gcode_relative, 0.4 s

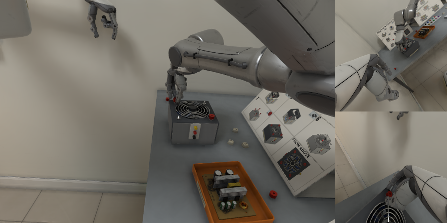R 543 -62 111, 3 1 -100, 43 90 2, 21, tips 15 31 134, 26 69 135, 6 68 135, -11 45 63. L 497 255 272, 0 0 -100, -56 83 0, 31, tips 13 -18 134, 16 -84 136, 7 -47 80, -11 -43 71. Base. Camera -1 -447 438, 69 52 -50, 63 -77 7

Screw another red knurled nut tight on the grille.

T1 G91 G1 X1.2 Y-1.7 Z-0.4 A-0.3 B-0.1 C40.0 S22.3
T1 M100 (thumb) 0.3 0.5 1.1
T1 M100 (ring) 0.0 -0.3 3.4
T2 G91 G1 X0.0 Y0.3 Z-0.1 A0.0 B0.0 C0.0 S31.4
